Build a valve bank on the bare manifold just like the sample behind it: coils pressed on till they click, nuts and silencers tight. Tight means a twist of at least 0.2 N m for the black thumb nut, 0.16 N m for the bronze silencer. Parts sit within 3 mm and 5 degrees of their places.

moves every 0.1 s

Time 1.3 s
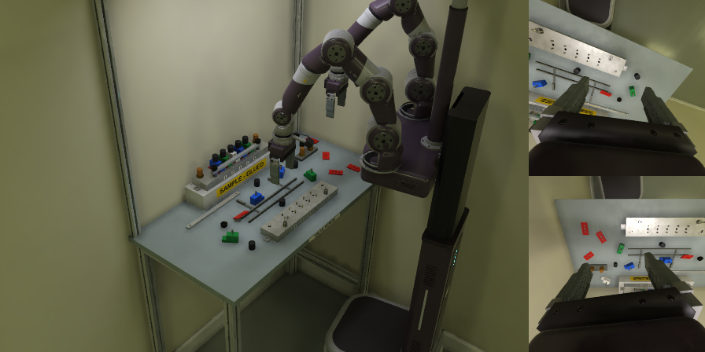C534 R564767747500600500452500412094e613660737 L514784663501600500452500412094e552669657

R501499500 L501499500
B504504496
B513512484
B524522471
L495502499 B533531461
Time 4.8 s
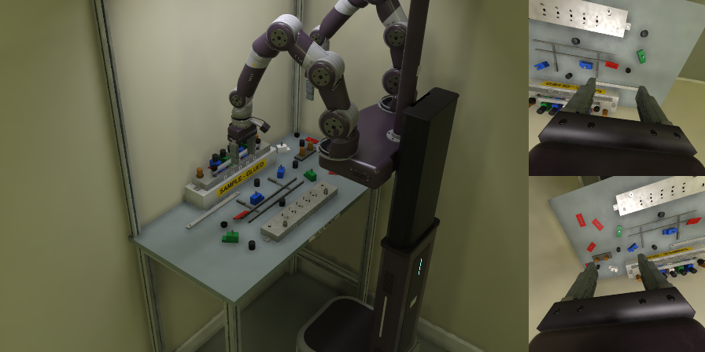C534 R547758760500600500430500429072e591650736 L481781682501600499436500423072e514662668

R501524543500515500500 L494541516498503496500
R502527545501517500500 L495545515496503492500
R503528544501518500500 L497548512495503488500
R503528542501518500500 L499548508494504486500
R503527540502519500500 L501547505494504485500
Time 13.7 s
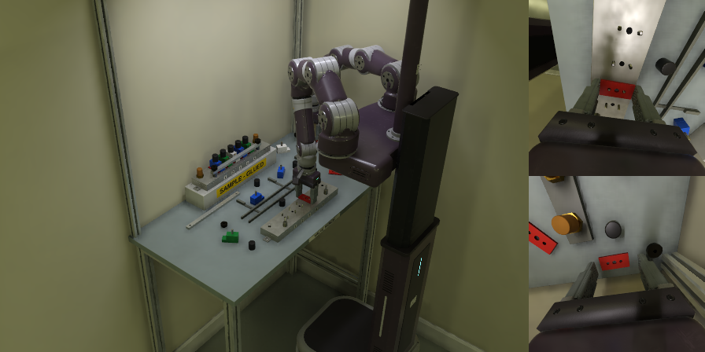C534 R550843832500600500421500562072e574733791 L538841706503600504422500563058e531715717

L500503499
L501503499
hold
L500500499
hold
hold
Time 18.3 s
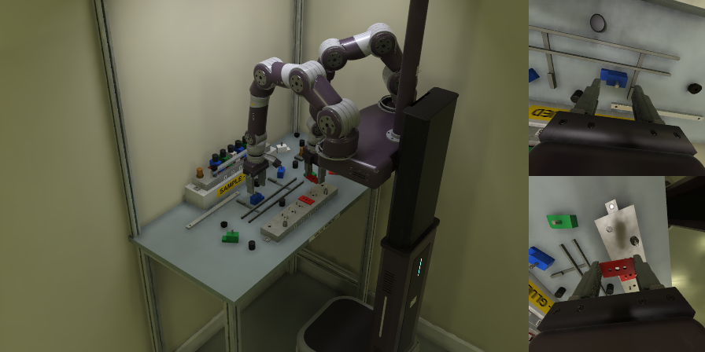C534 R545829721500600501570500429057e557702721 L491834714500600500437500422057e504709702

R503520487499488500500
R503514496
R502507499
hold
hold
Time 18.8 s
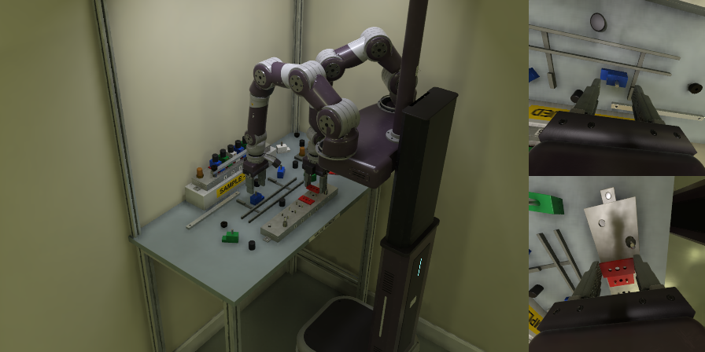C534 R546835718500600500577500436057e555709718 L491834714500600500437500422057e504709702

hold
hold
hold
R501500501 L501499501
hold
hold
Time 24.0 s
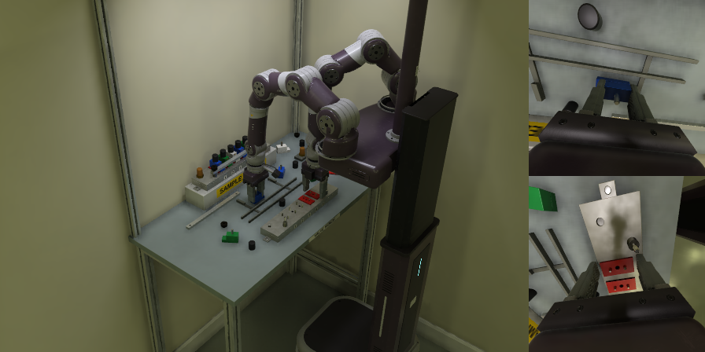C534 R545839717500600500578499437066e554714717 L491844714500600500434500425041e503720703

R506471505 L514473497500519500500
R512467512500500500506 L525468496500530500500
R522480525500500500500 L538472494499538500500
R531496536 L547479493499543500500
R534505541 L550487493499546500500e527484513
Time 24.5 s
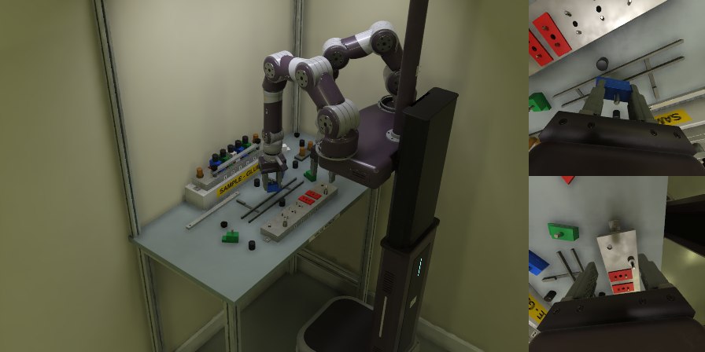C534 R556830730500600498578499437072e560703728 L509830712500600501402500482041e512704705

R533508540501500500500e522505519 L550493492499546500500e528492516
R529508535 L546497491499540500500
R524506530 L540498492500534500500
R525506527 L537500492500531499500
R527507532 L537503492500528499500
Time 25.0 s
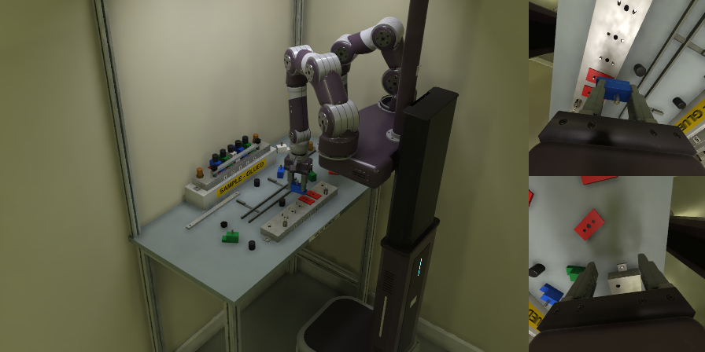C534 R571834749500600499578499437072e570707747 L532829708499600500413500549041e528702712

R531508538 L533507494500523499500
R533508540 L520511496500513499500
R532509539 L507511499500505500500
R529510536 L501506498
R525511531 L500501498
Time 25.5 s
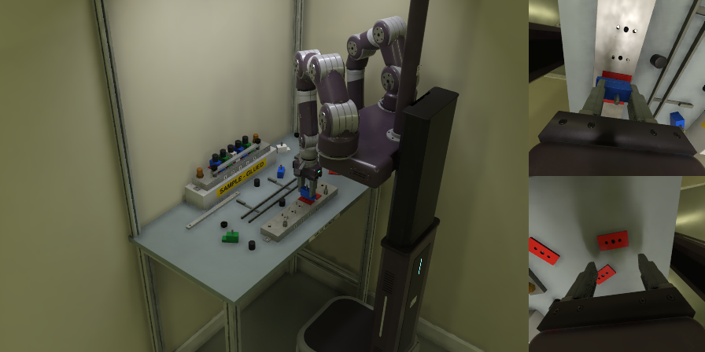C534 R589840771500600499578499437072e587712768 L539834707500600500423500563041e536707716

R517512519
R508512509
R503507503
hold
hold
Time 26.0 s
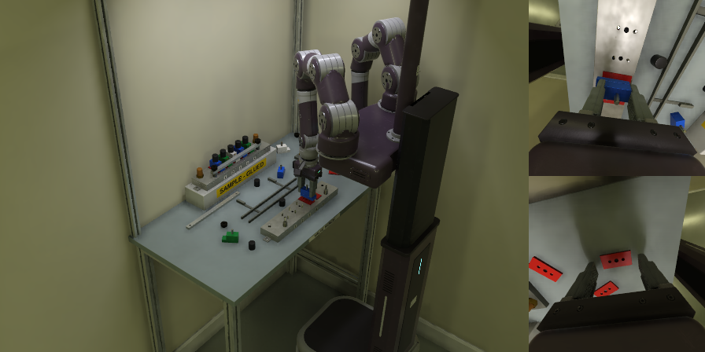C534 R592844775500600500578499437072e592717773 L539834706500600500423500563041e536707716

hold
hold
hold
R499499498
L499500498
hold
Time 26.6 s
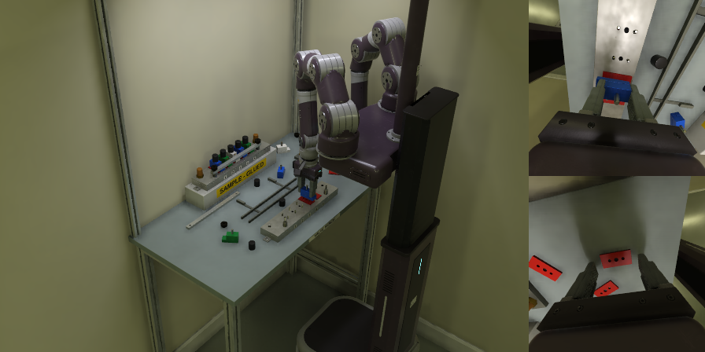C534 R592844774501600500578499437072e592717773 L538834706500600500423500563041e536707716

hold
hold
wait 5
L501500499
L501502499
L500504499
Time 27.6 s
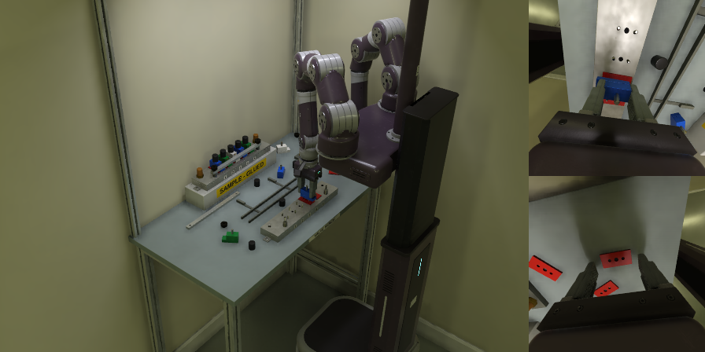C534 R592844775501600500578499437072e592717773 L539835706500600500422500563041e536708716

L500504499
L500503499
L500503498
L500503498
L500503499
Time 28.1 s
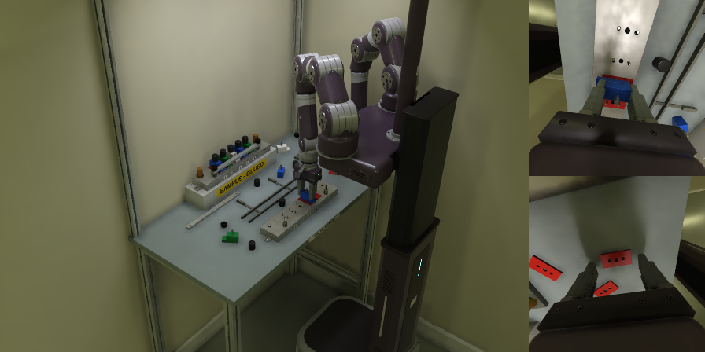C534 R592844775501600500578499437072e592717773 L538837706500600500423500563041e535711716

L500502499
L500501499
hold
hold
R500503499 L500501499501500500500
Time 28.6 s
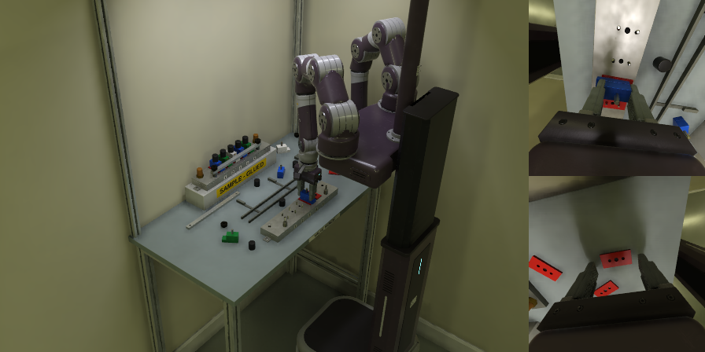C534 R592844775500600500578500437072e592717773 L538838706500600500423500563041e535711716

R501508500
R501509500
R500508499
R500506498
R500504499
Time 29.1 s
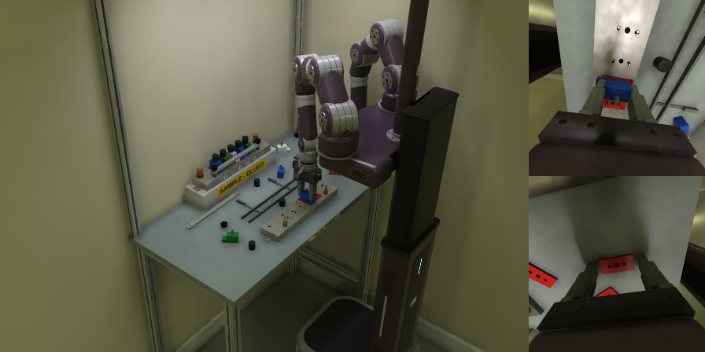C534 R592849775501600500578499437072e592722774 L538838706500600500423501563041e535711716

hold
hold
hold
R500499498500500500460 L500501499500500501510
R500499498500500500460 L500501499500500500509
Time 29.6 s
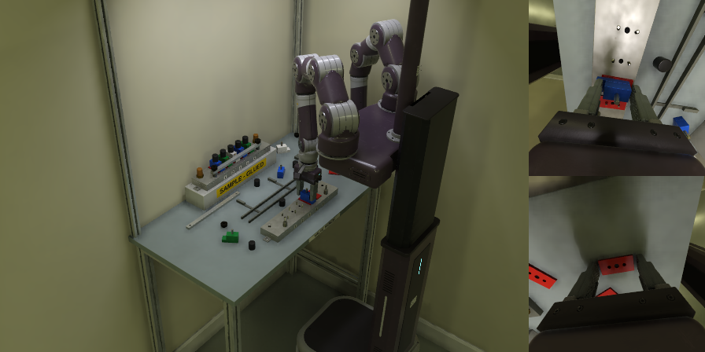C534 R592849775500600500578499437058e592722774 L538838706500600499423500563051e535711716

R500499499500500500460 L500501499501500500500
R500499499500500500490
R500499499500500500490
R501499499501500500490
hold
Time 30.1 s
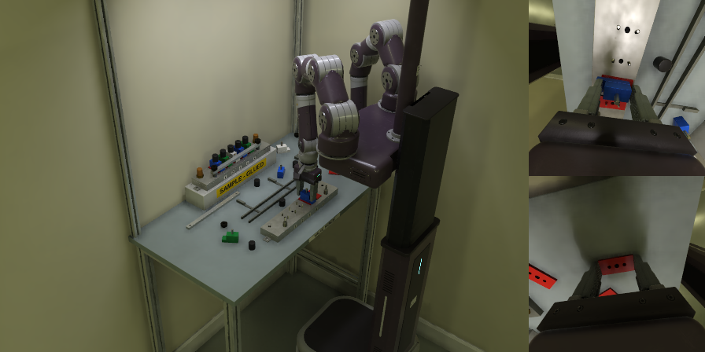C534 R592849775500600500578500437057e592722774 L538838706500600500423500563050e535711716

hold
hold
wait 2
R499491498 L500492498
R498481496 L499484496
R493470490 L495476488500499500500
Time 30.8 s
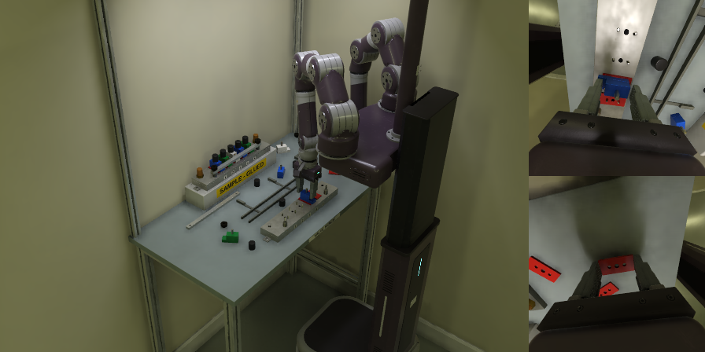C534 R591844774500600501578500437057e591718773 L538833705500600500423500563050e535708715

R487463482 L489472477500498500500
R479465472499500500500 L481479465500497500500
R473471464 L476489456500497501506
R470477461 L474496453500497501500
R468483460 L474499452499497501500
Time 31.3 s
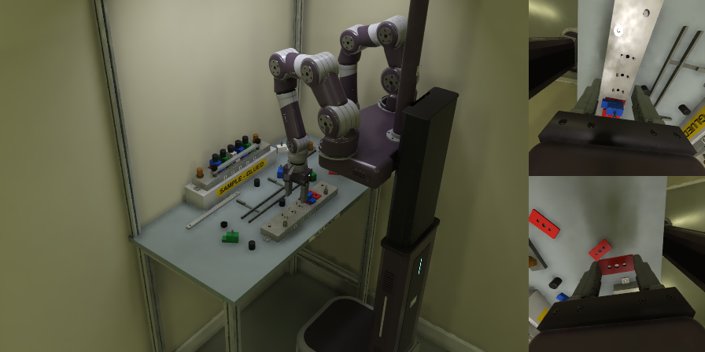C534 R577828757501600501578500437057e579701757 L527825685501600501419500559056e516701701

R468488459 L475499451499497501500
R468490458e472491460 L475499451499497501500e475502468
R467492458e484495481 L476499451499496501500e463500433
R468495459 L474499451500496500500
R468497457 L475499451499497500500
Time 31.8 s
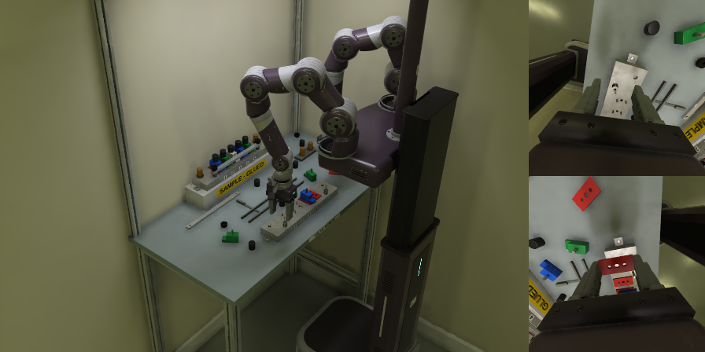C534 R558823733501600500578500437057e569697733 L513825659501600501416500554056e494701665

R467498456500500501500 L475499452499497501500
R467500457 L475499453499496501500
R467501458 L476499454498497500500
R469502458e475504467 L477500456498498500500
R468502457 L480503461499498501500
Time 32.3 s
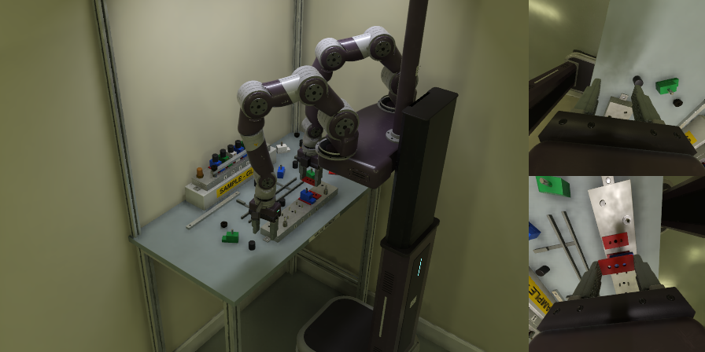C534 R539823710500600501578500437057e554697713 L499826634500600501413500550056e493698634

R468503457 L487506473499498500500
R467504456 L493508484
R466507457 L497506494
R467511459 L499501499
R474517466
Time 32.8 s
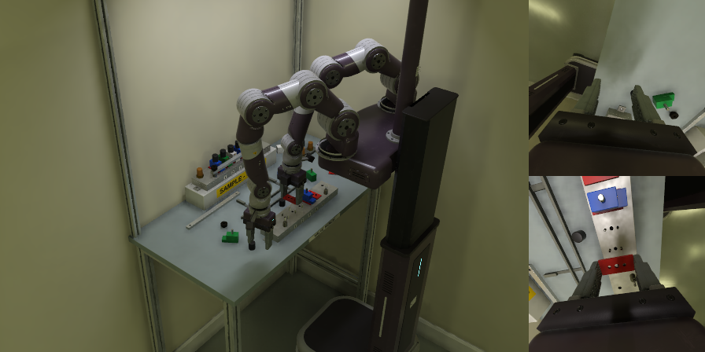C534 R520828687501600501578500437057e550706698 L496828628501600500413500549056e493701627

R481521475
R490519486
R497514495
R500507499
hold
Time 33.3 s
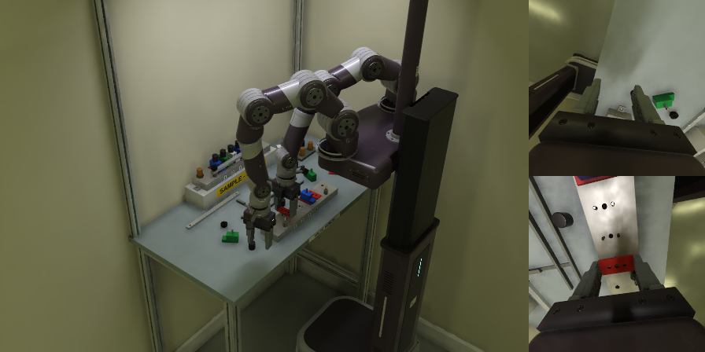C534 R516836681500600500578500437057e548717694 L496828628500600500413500549056e493701627

hold
hold
hold
R501499501
R501499502 L502499501
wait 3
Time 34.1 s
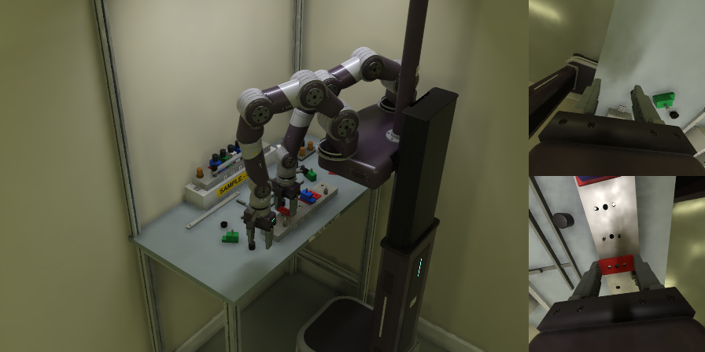C534 R516836682500600500578500437057e548717695 L496828628500600500413500549056e493701627

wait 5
R501500500
R501502500
R501504501
R501505501
R501504500
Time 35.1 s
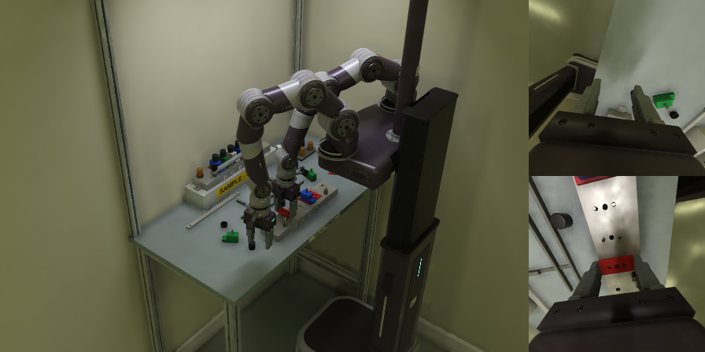C534 R516837682500600500578500437057e548719695 L496828628500600500413500549056e493701627

R501503500
R501503501
R501504501
R501504500
R501503500
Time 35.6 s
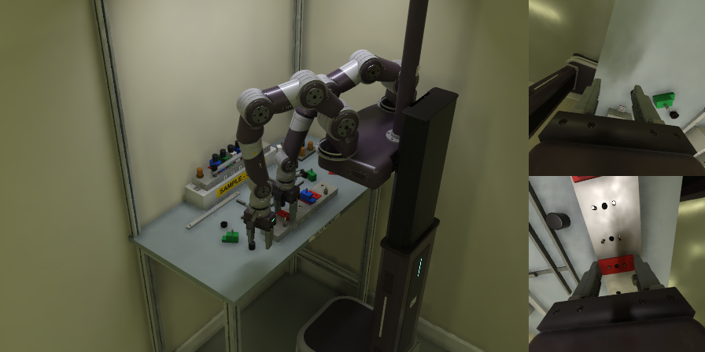C534 R516840682500600500578500437057e548721695 L496828628500600500413500549056e493701627

R501503500
R502504501
R502503501
hold
hold
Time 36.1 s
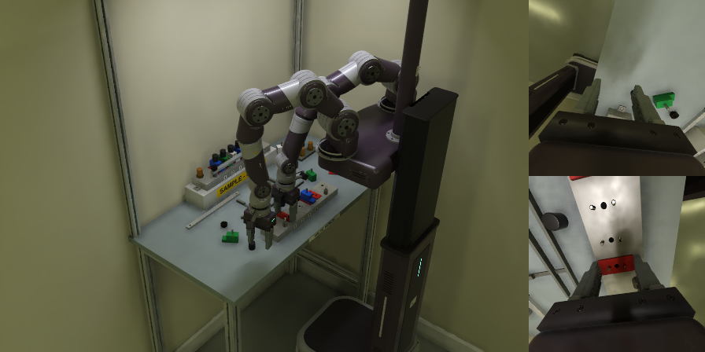C534 R516842682500600500578500437057e548723695 L496828628500600500413500549056e493701627

R501500500500500500510
R501500500500500500509
hold
hold
R501495501
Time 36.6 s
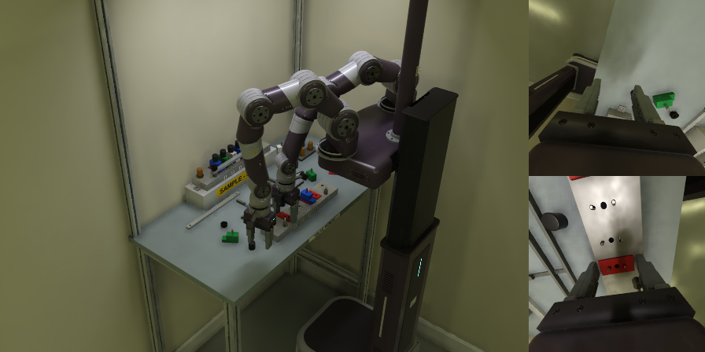C534 R516842682500600500578500437066e547723695 L496828628500600500413500549056e493701627

R502487502500501500500
R504479509500503500500
R507472521500505500500
R510471534500508500506 L503497504500498501500
R513476544501509500500 L505492510500495501500
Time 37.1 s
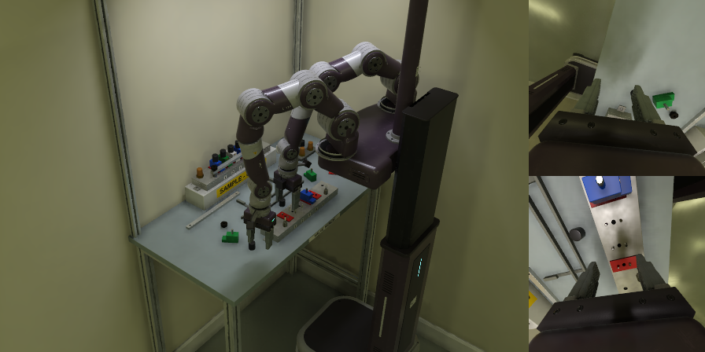C534 R519830691500600499572500431071e548710700 L496828629500600500412500547056e493701628

R515482550501510499500 L509490521500490500500
R516488553500511499500 L515492537500483500500
R517492554500511500500 L520495550500476500500
R517494554501512500500 L524497558501470500500
R516496554501512499500 L526499562502466500500
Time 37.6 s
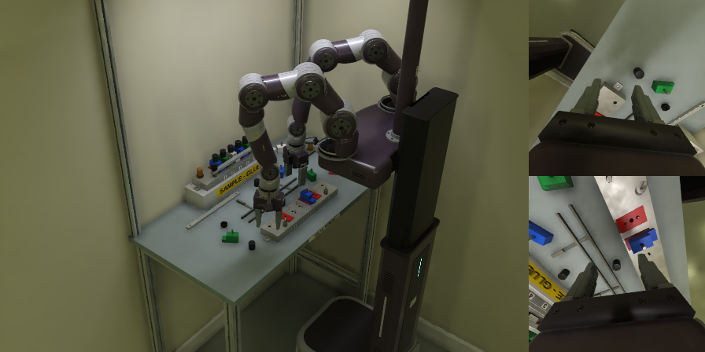C534 R527824719499600499557500418072e549700720 L504825650500600499401500512056e492698651

R517498554501512499500 L528500563502462500500
R517498554501513500500 L528501564502460500500
R517499554501513500500 L528502564502459499500
R516500554501513500500 L528503563503458499500
R516501553501513500500 L527503563503457499500
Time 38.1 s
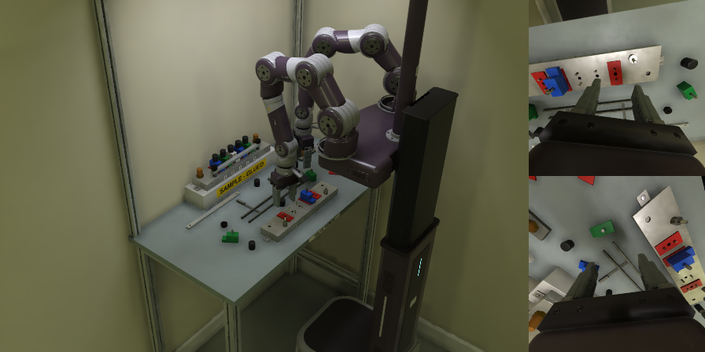C534 R536823749500600499536499407072e553698743 L518826685499600499420498439056e509700695

R516501553501513500500 L527503563502457499500
R516501553501513500500 L526503562502457499500
R516502554501512499500 L526504562502458499500
R516502554501511499500 L525504563502459499500
R515502554501511500500 L525505563502461499500
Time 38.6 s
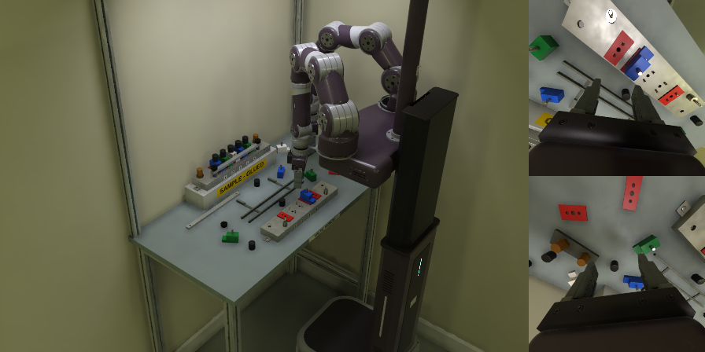C534 R544824779500600499513499401072e562701765 L533828719499600499490499401056e535701716

R515503553501511500500 L525505563502463499500
R515504552501510500500 L524505562501467499500
R514505550501509500500 L522505558500472500500
R512505542501507499500 L519506545501478500500
R509505528501505499500 L512506528502486500500
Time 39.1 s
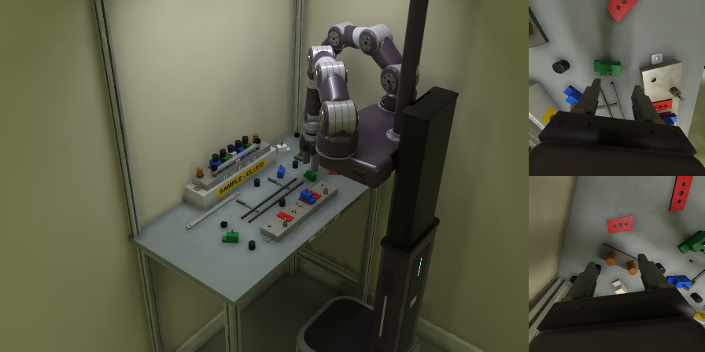C534 R553827806500600498496498400072e571708780 L545832750499600499546499411056e548709727

R505504515502503500500 L506505514502492499500
R501502506 L502503506
hold
L500499500
hold
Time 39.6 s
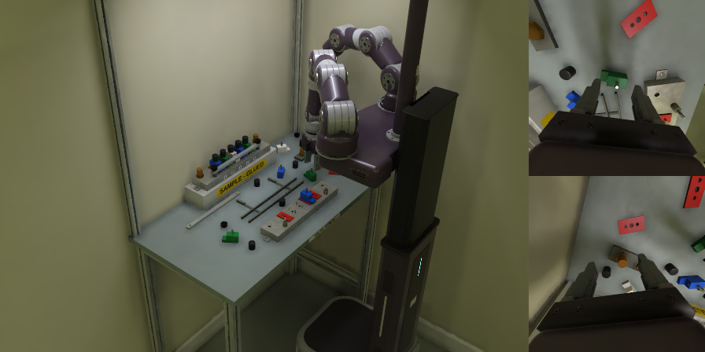C534 R554829810500600500493500400072e573710782 L547834754500600500552500415056e549712728

R501499499
hold
hold
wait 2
R500499498 L500499498
R499499497 L499499497
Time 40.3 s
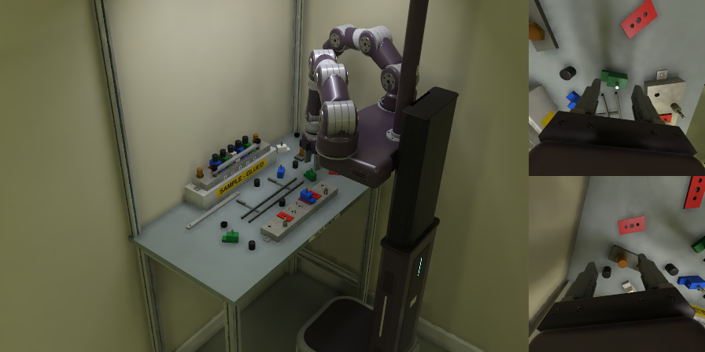C534 R554829810500600500493500400072e573710782 L547834754500600500552500415056e549711728

hold
Le502506491
hold
hold
L500506498
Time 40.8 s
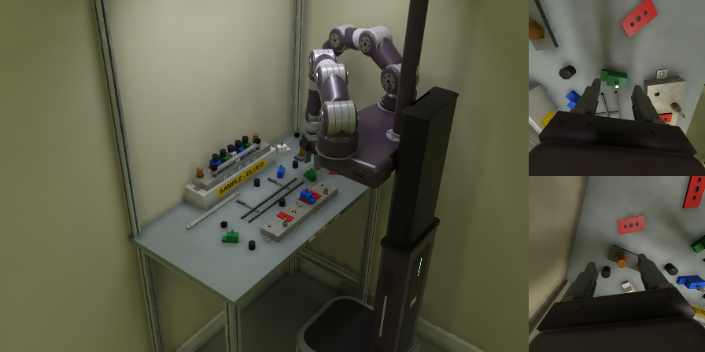C534 R553829810500600500493500400072e572710782 L546834754500600500552500415056e549711728

L499512498
L499517498500499500500
L500519498
L500517498
L500513498
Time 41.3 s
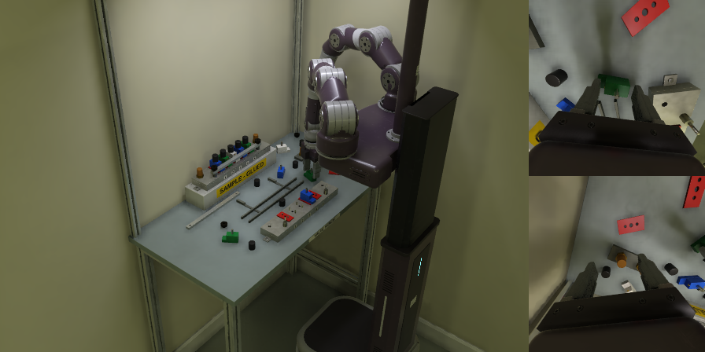C534 R553829810500600500493500400072e573710782 L546844753500600500553499415056e548720729

L500509498
L500506499
L500503499
hold
hold
L500499498500500500460
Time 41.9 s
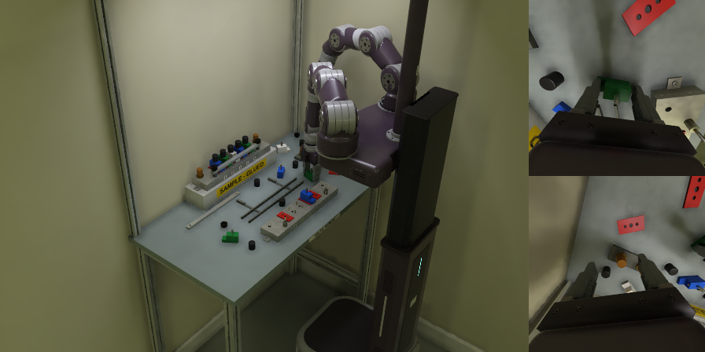C534 R553829810500600500493500400072e573710782 L546847753500600500553500415056e548723729

L500499498500500500460
L500499499500500500460
L501499499501500500490
L501499499501500500490
L500499499500500500490
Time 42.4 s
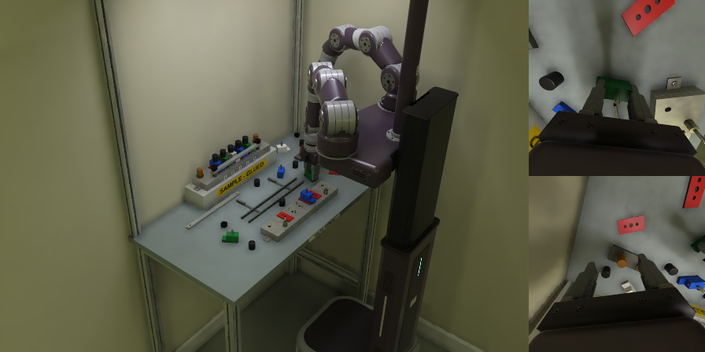C534 R553829810500600500493500400072e573710782 L546847753500600500553500415041e548723729

hold
hold
hold
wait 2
L500493498500505501500
L500485498500511501500
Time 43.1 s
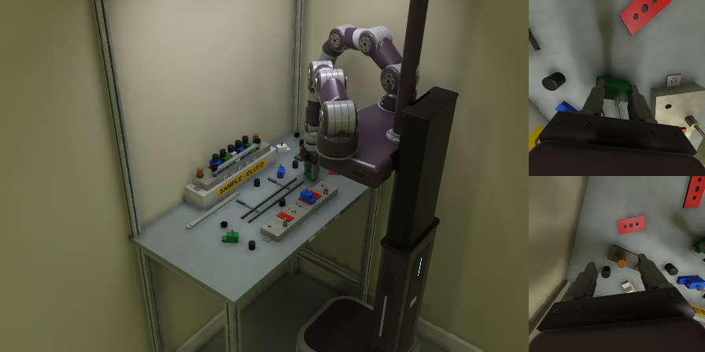C534 R553829810500600500493500400072e573710782 L546845753500600500548500412041e548722729

L500478496500522500500
L500473493500533500500
L500472488500540500500
L500474484499545501500
L500478480499547501500
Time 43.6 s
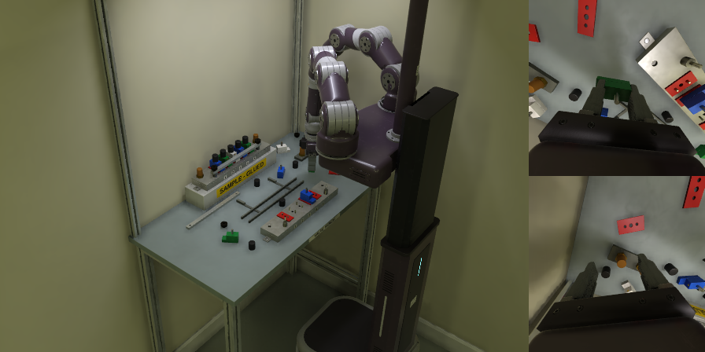C534 R553829810500600500493500400072e573710782 L546831748500600501479501402041e548708726

L500482476499548500500
L500487474499548500500
R500498499 L500491473499547501500
L500494473500547501500
L500496472500547500500
